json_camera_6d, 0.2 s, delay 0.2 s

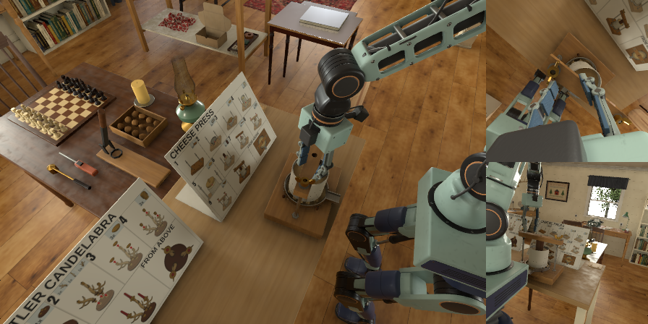R 175 14 699, 2 59 81, -51 -69 52, 55. Base. Camera 833, -3 -59 -80
{"arm": {"position": [0.175, 0.014, 0.699], "rotation": [-0.861, 0.421, -0.287, -0.509, -0.689, 0.517], "gripper": 0.055}, "base": [0.000, 0.000, 0.000]}

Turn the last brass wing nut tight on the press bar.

{"arm": {"position": [0.136, 0.041, 0.680], "rotation": [-0.860, 0.423, -0.286, -0.510, -0.685, 0.521], "gripper": 0.055}, "base": [0.000, 0.000, 0.000]}
